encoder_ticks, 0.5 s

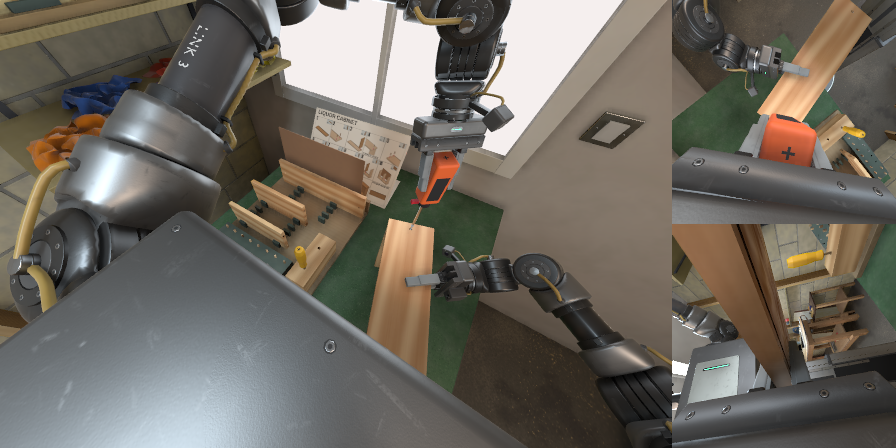R joints 48 23 -66 84 -69 49 107, 354 -1 256, -63 77 0, 1 0 -100, 15. L joints 118 14 -106 92 -67 43 35, 484 54 442, -26 -22 -94, -64 77 -1, 42. Torso joints 877. Base. Head 34 55. Camera 108 40 761, 47 32 -82, 56 -83 0
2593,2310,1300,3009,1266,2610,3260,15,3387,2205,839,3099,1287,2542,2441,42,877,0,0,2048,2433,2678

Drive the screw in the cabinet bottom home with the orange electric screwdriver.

2592,2310,1303,3007,1266,2615,3262,0,3380,2203,834,3100,1289,2534,2439,32,876,0,0,2048,2433,2678
